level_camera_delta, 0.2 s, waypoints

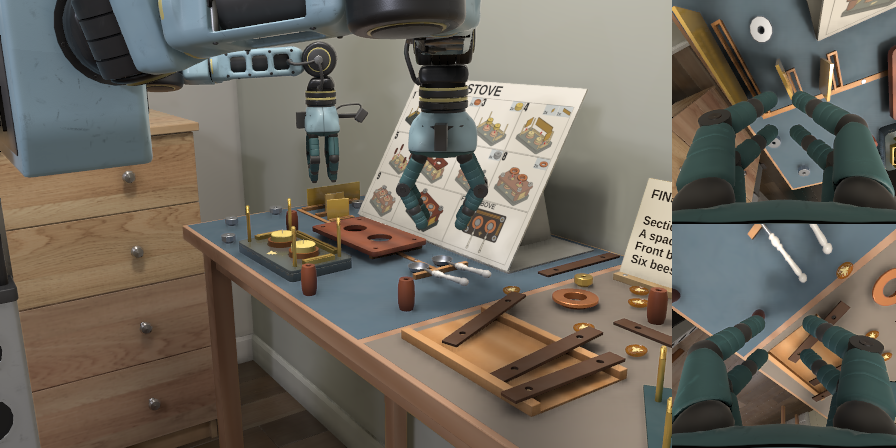R 128 235 861, 0 100 0, 98 0 -20, 33, tips 19 -25 131, 19 25 131, -19 24 131, -19 -24 131. L -35 278 1360, -1 100 -1, 13 -1 -99, 12, tips 19 15 131, 19 -14 131, -19 -14 131, -19 14 131. Base. Camera 1179, -1 27 96, 100 3 0

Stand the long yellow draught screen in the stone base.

R500500500500500500501t500500500i500501500m500500500r500500500 L515511561502468499501t500501501i500499500m500499500r500501500 B500500500
